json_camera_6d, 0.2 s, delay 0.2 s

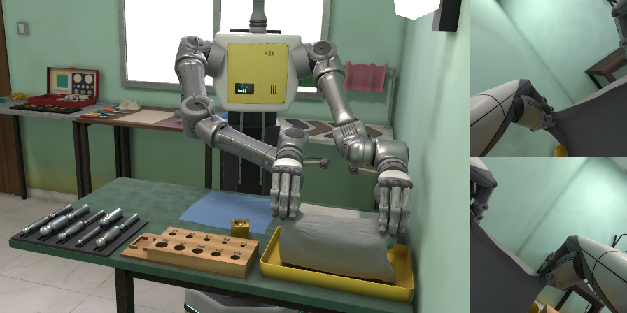R 114 124 983, -15 93 -34, -15 -36 -92, 0, tips 17 43 135, 26 55 136, 6 51 135, -11 51 132. L 309 147 927, -15 93 -34, 15 37 92, 0, tips 17 -44 136, 25 -54 136, 6 -52 135, -11 -51 132. Base. Camera 1303, 2 -96 -28
{"right": {"position": [0.114, 0.124, 0.983], "rotation": [0.977, 0.085, -0.198, -0.154, -0.361, -0.920], "gripper": 0.000, "thumb": [0.017, 0.043, 0.135], "index": [0.026, 0.055, 0.136], "middle": [0.006, 0.051, 0.135], "ring": [-0.011, 0.051, 0.132]}, "left": {"position": [0.309, 0.147, 0.927], "rotation": [-0.976, -0.087, 0.198, 0.153, 0.365, 0.918], "gripper": 0.000, "thumb": [0.017, -0.044, 0.136], "index": [0.025, -0.054, 0.136], "middle": [0.006, -0.052, 0.135], "ring": [-0.011, -0.051, 0.132]}, "base": [0.000, 0.000, 0.000]}

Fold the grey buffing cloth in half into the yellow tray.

{"right": {"position": [0.111, 0.134, 0.977], "rotation": [0.977, 0.080, -0.198, -0.153, -0.379, -0.912], "gripper": 0.000, "thumb": [0.020, 0.063, 0.127], "index": [0.022, 0.042, 0.131], "middle": [0.006, 0.046, 0.133], "ring": [-0.011, 0.052, 0.132]}, "left": {"position": [0.306, 0.157, 0.921], "rotation": [-0.977, -0.082, 0.196, 0.152, 0.376, 0.914], "gripper": 0.000, "thumb": [0.020, -0.065, 0.128], "index": [0.022, -0.043, 0.131], "middle": [0.006, -0.047, 0.133], "ring": [-0.011, -0.051, 0.132]}, "base": [0.000, 0.000, 0.000]}
